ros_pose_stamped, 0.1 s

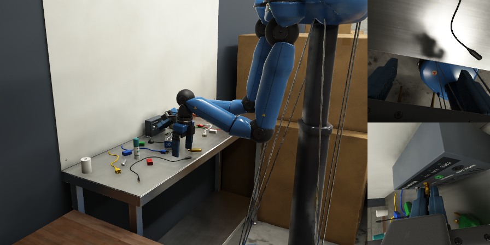R 607 -299 51, 82 28 -49, -26 -58 -77, 7. L 438 119 82, 7 -3 -100, -42 -91 0, 94. Base. Camera 277 1482 606, 11 -95 -28, -99 -11 0
right_pose: {position: {x: 0.6067, y: -0.2986, z: 0.0507}, orientation: {x: -0.803, y: 0.320, z: -0.383, w: 0.326}}
right_gripper: {position: 0.0075}
left_pose: {position: {x: 0.4375, y: 0.1194, z: 0.0815}, orientation: {x: 0.976, y: -0.216, z: 0.037, w: 0.008}}
left_gripper: {position: 0.0940}
base: {forward: 0.0000, left: 0.0000, turn_left: 0.000}

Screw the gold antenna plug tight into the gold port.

right_pose: {position: {x: 0.6075, y: -0.2994, z: 0.0500}, orientation: {x: -0.775, y: 0.336, z: -0.383, w: 0.373}}
right_gripper: {position: 0.0225}
left_pose: {position: {x: 0.4380, y: 0.1198, z: 0.0812}, orientation: {x: 0.976, y: -0.216, z: 0.037, w: 0.008}}
base: {forward: -0.0001, left: -0.0001, turn_left: 0.000}
